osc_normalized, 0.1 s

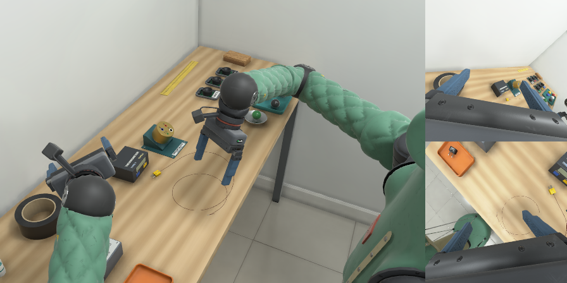R 547 -94 155, 14 34 -93, 86 -50 -5, 110. L 770 113 264, 69 -67 -28, -60 -74 29, 110. Camera 254 610 834, 30 -73 -62, -91 -41 4

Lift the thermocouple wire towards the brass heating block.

[-0.012, 0.014, -0.036, -0.049, 0.014, 0.025, -1.00, 0.000, 0.000, 0.000, 0.000, 0.000, 0.000, -1.00]
